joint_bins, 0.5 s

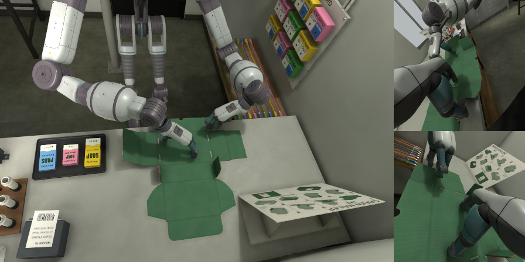R joints 65 24 -61 98 50 -62 1, 671 102 20, 3 2 -100, 52 85 3, 119, tips 20 -12 151, 30 129 154, 5 130 155. L joints 30 30 3 106 71 -95 -57, 588 293 39, 4 -9 -100, -28 96 -10, 32, tips 25 -21 135, 24 -94 137, 8 -54 93. Torso joints 510. Base. Camera 1132 -73 1005, -46 23 -86, 19 97 16

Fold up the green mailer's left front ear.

128 128 128 128 128 128 128 254 128 128 128 128 128 128 129 129 128 134 124 124 140 125 122 144 56 127 127 128 128 128 128 128 128 128 128 128 128 128
